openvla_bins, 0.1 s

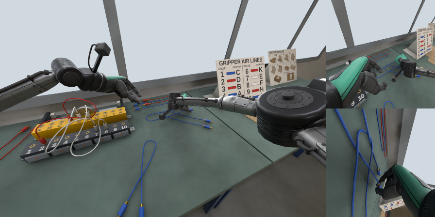R 150 6 684, 72 44 54, -25 -56 79, 2, tips 15 34 124, 16 59 125, 6 44 69, -10 40 62, -21 39 55. L -99 -42 454, 66 59 46, 5 58 -82, 17, tips 15 -24 124, 16 -70 125, 6 -43 74, -10 -40 66, -21 -39 60. Base. Camera 430, 1 -82 -58

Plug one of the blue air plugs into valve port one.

128 131 123 128 138 135 1 128 128 128 128 128 128 128 128 127 128 128 128 128 128 128 128 128 128 128 128 128 46 128 128 128 128 128 128 128 128 128 128 128 128 128 128 128 128 128 128
